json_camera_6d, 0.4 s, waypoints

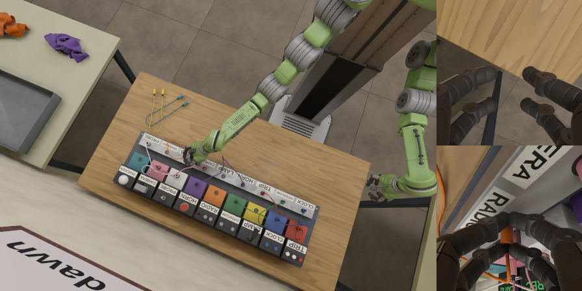R -140 63 1194, -54 33 77, 24 94 -24, 0, tips 18 -5 146, 18 5 146, -18 6 146, -18 -12 147. L 656 182 1057, 0 25 97, -8 -96 25, 24, tips 18 20 147, 18 -20 146, -18 -20 146, -18 20 147. Base. Camera 1237, 0 -25 -97
{"right": {"position": [-0.140, 0.063, 1.194], "rotation": [0.809, -0.055, 0.586, 0.238, 0.941, -0.241], "gripper": 0.000, "thumb": [0.018, -0.005, 0.146], "index": [0.018, 0.005, 0.146], "middle": [-0.018, 0.006, 0.146], "ring": [-0.018, -0.012, 0.147]}, "left": {"position": [0.656, 0.182, 1.057], "rotation": [-0.997, 0.077, -0.020, -0.080, -0.965, 0.251], "gripper": 0.024, "thumb": [0.018, 0.020, 0.147], "index": [0.018, -0.020, 0.146], "middle": [-0.018, -0.020, 0.146], "ring": [-0.018, 0.020, 0.147]}, "base": [0.000, 0.000, 0.000]}

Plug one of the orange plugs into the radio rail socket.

{"right": {"position": [-0.139, 0.063, 1.194], "rotation": [0.809, -0.055, 0.585, 0.239, 0.941, -0.242], "gripper": 0.011, "thumb": [0.018, -0.013, 0.146], "index": [0.018, 0.013, 0.147], "middle": [-0.018, 0.015, 0.147], "ring": [-0.018, -0.014, 0.147]}, "left": {"position": [0.656, 0.182, 1.057], "rotation": [-0.997, 0.077, -0.022, -0.080, -0.965, 0.250], "gripper": 0.024, "thumb": [0.018, 0.020, 0.147], "index": [0.018, -0.021, 0.146], "middle": [-0.018, -0.020, 0.147], "ring": [-0.018, 0.020, 0.147]}, "base": [0.000, 0.000, 0.000]}
